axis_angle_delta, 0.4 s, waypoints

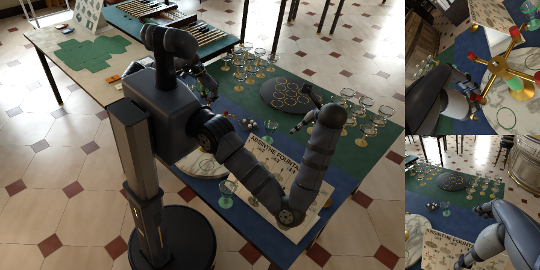R 330 -392 521, -1 50 -87, 100 0 0, 96, tips 15 -12 123, 21 106 124, 4 106 125, -13 107 122, -28 104 102. L 401 139 284, 5 3 -100, -27 96 1, 9, tips 16 -33 124, 25 -56 126, 8 -58 125, -10 -43 56, -22 -42 51. Base. Camera -444 -698 1193, 50 52 -70, 73 -68 2

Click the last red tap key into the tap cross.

right position: 0.0 0.1 0.0; rotation: -0.72 -0.66 0.20 0.2; thumb: 0.0 0.0 0.0; index: 0.0 0.0 0.0; middle: 0.0 0.0 0.0; ring: 0.0 0.0 0.0; little: 0.0 0.0 0.0
left position: 0.0 0.0 -0.2; rotation: -0.24 0.71 -0.66 0.1; gripper: 1.2; thumb: 0.0 0.3 0.0; index: 0.0 -0.2 0.0; middle: 0.0 -0.2 0.0; ring: 0.0 0.0 0.0; little: 0.0 0.0 0.0
base: 0.0 0.0 0.0
